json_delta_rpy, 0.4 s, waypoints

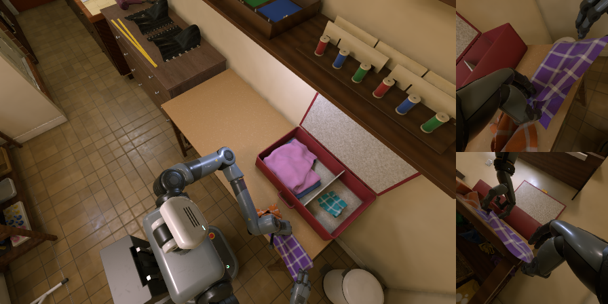R 410 -331 21, 59 33 -74, 64 38 67, 44, tips 17 16 124, 26 77 125, 6 77 124, -13 40 66. L 447 -125 26, -9 3 -100, -91 40 9, 34, tips 17 -21 123, 26 -72 125, 6 -72 125, -13 -40 66. Base. Camera 132 -132 1218, 24 40 -88, 86 -51 0

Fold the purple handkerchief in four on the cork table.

{"right": {"position": {"x": -13.1, "y": -23.7, "z": 1.8}, "rotation": {"roll": 0.0, "pitch": 0.0, "yaw": 1.5}, "grip": 0.47, "thumb": {"thumb_x": 0.1, "thumb_y": 0.1, "thumb_z": 0.0}, "index": {"index_x": 0.5, "index_y": -0.1, "index_z": 0.0}, "middle": {"middle_x": 0.0, "middle_y": -0.1, "middle_z": 0.0}, "ring": {"ring_x": -0.2, "ring_y": 0.7, "ring_z": -0.2}}, "left": {"position": {"x": -3.8, "y": 1.8, "z": 20.7}, "rotation": {"roll": -0.2, "pitch": -0.5, "yaw": 0.0}, "thumb": {"thumb_x": 0.1, "thumb_y": -0.1, "thumb_z": 0.0}, "index": {"index_x": -0.4, "index_y": 0.0, "index_z": 0.0}, "middle": {"middle_x": 0.0, "middle_y": 0.1, "middle_z": 0.0}, "ring": {"ring_x": -0.4, "ring_y": 0.0, "ring_z": 0.1}}}
